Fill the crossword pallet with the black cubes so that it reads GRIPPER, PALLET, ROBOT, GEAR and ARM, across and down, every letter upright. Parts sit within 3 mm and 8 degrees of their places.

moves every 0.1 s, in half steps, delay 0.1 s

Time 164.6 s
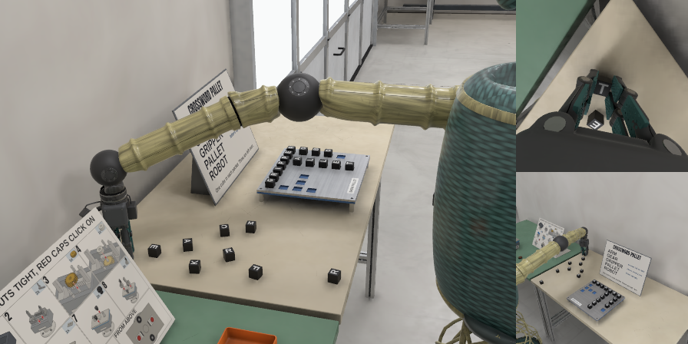C525 R407699561500600500487500599024e522609581

R516418508e515438531
R532406524500502500500
R556420544498506499500
R577446559498508499500
R591474571498508499500
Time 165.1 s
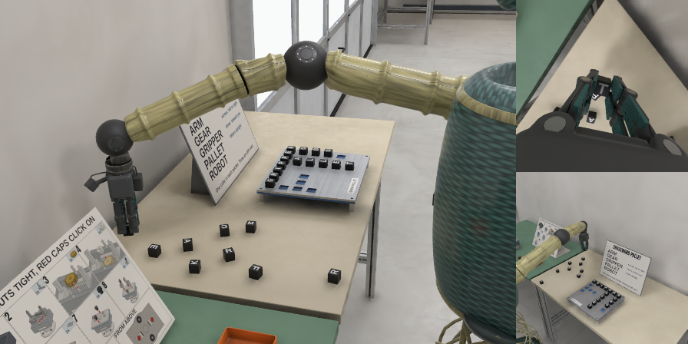C525 R414680566499600501489499599024e528590592

R598492575499508497500e567432599
R600498576497508496500
R599498578499508497500
R599498578499508497500e571450579
R600500576499508497500e574458578
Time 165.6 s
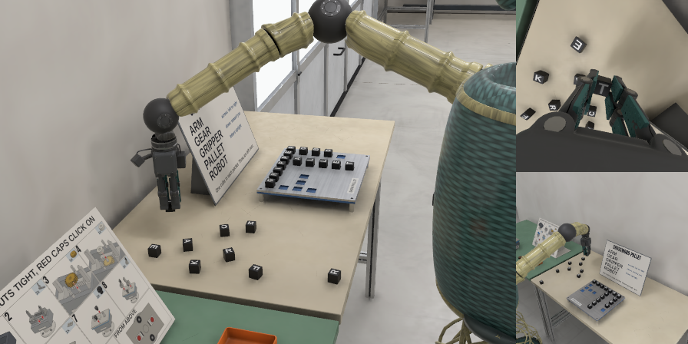C525 R439677587499600500496500600024e546570617

R600502576499506497500e577460573
R599500578499506497500e578464567
R598498575499508497500e579466560
R598500575501508498500e582470560
R599500578501508498500e585474557
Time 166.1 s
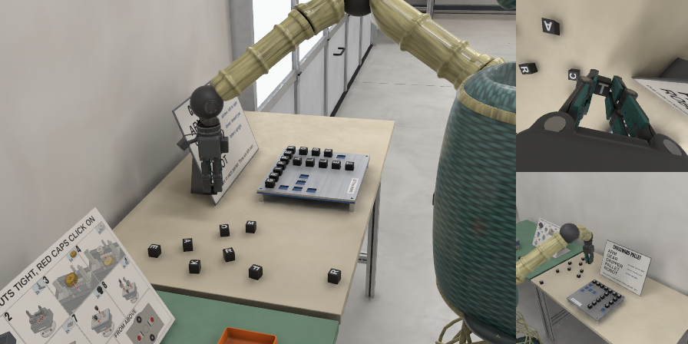C525 R466676607500600500503500600024e567559636

R599502578498508499500e588476556
R599500578498508499500e588480552
R597498577501508498500e590482548
R598500575501508498500e591488546
R598500575501508498500e593490543
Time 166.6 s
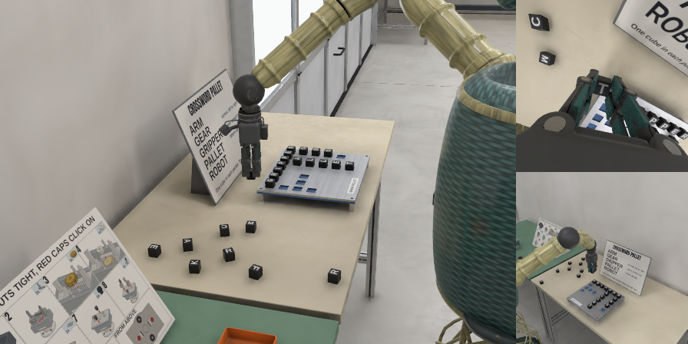C525 R492676628499600500510500599024e591552651

R597500577501508498500e596494540
R597500577501508498500e598498537
R597500577501508498500e599502535
R595500576501508498500e601504531
R595500576501506498500e603506528
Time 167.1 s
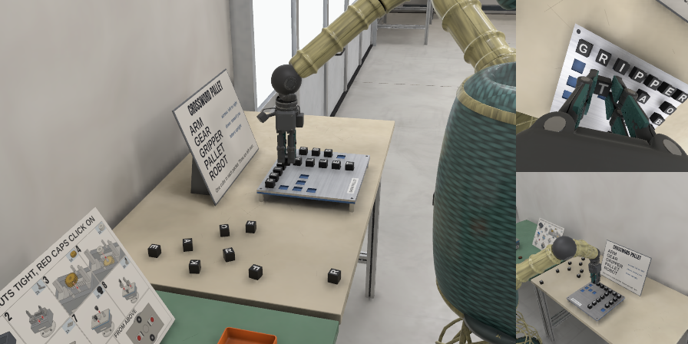C525 R519677649499600500518500598024e618551662

R597500577501506498500e605510524
R597500577501508498500e605514520
R595502576501508498500e602518516
R590504573501508498500e597522513
R580512563501508498500e580524511
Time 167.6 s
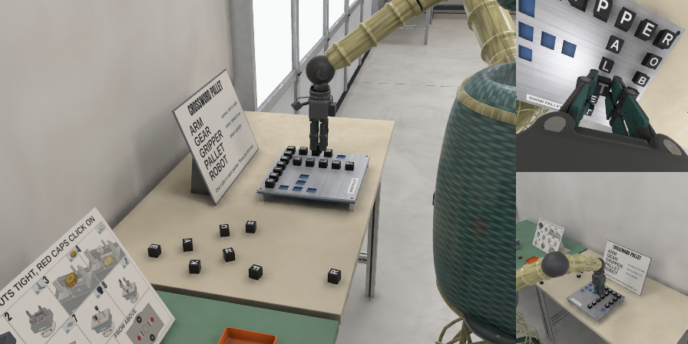C525 R545677670499600500524500597024e648555669

R566522551501508498500e559522509
R547528539501506498500e537520506
R530528525501506498500e518516505
R516524513e502510505
R505518503501502498500e495504504
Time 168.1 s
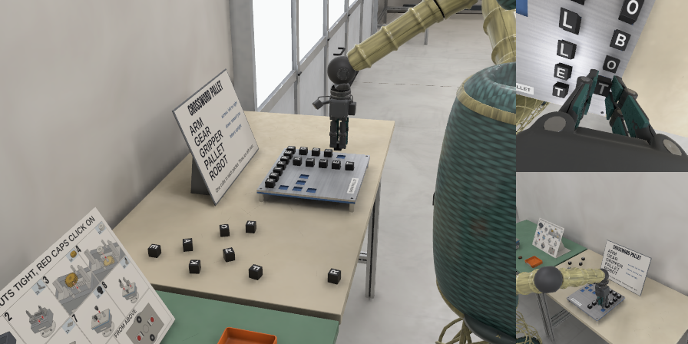C525 R561683683499600499531501595024e663561671

R500512500
R500506500
hold
hold
hold
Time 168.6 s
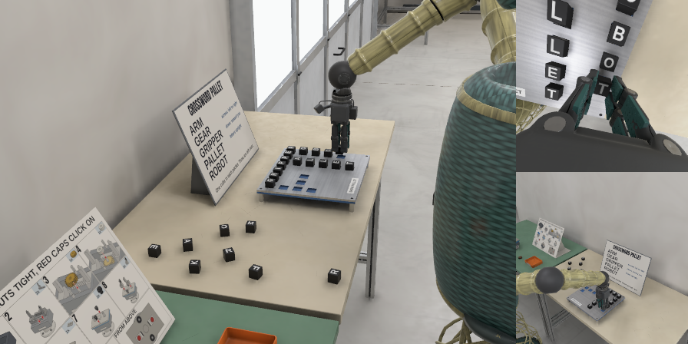C525 R562686683500600500532500595024e662562672

hold
hold
R497498496
hold
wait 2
R505504498
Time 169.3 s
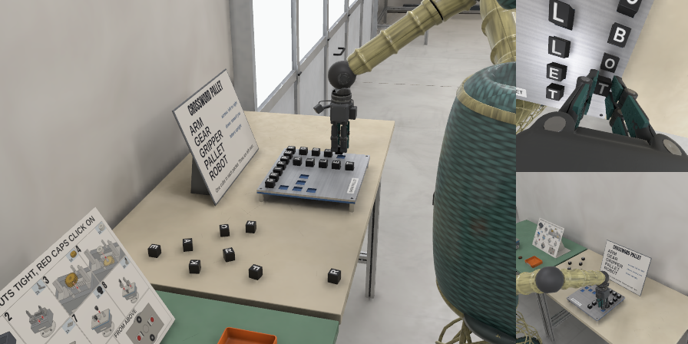C525 R562686683500600500531500595024e662562672

R511506497500502500500
R508508498
R504508497
R499512497
R498512499
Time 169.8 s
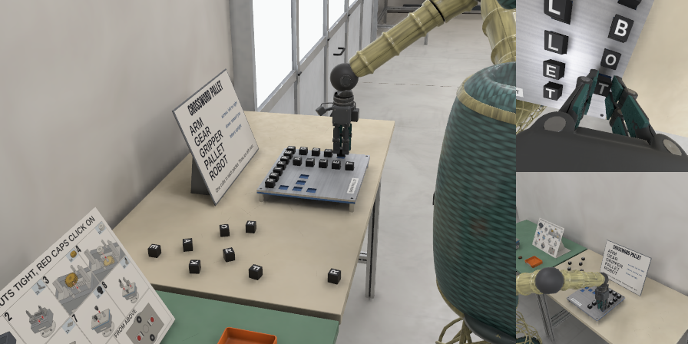C525 R564688683500600500532500595024e663562672

R500512500
R501508498
R501504498
hold
hold
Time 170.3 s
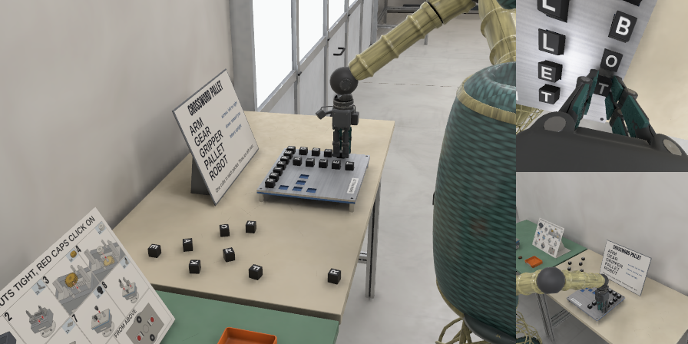C525 R564690683500600500532500595024e661563673

R498498499500500500518
hold
hold
R501500498
R501498498
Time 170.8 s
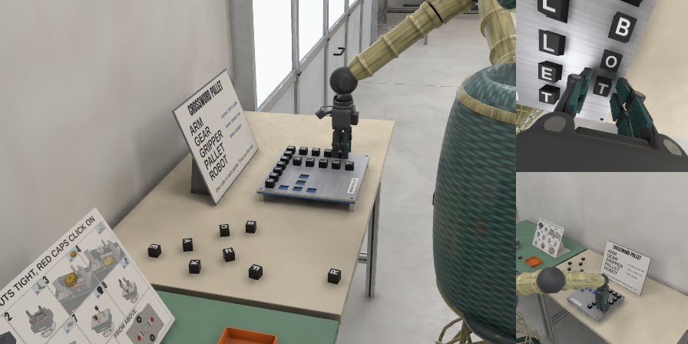C525 R563690683500600500532500595042e661563673

R499484497e510500498
R497466496e516492495
R491444491502494501500e516482488
R478432482502484501500e505476487
R457450461500468500500e475480491
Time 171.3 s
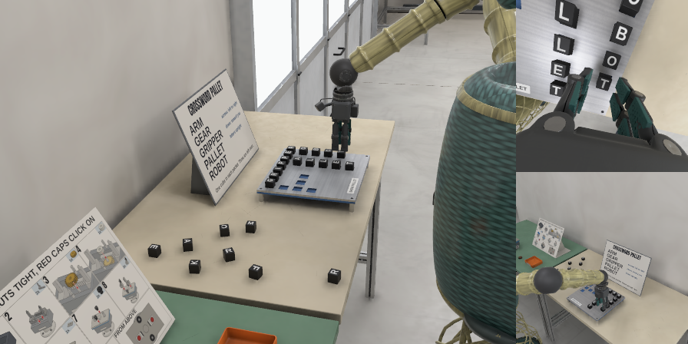C525 R562682682499600500529500596042e664561671

R433474444500454500500e442486498
R417494431501446498500e416490500
R407498423500442500500e403492498
R406500418500442500500e398496495
R406500418500442500500e400498492
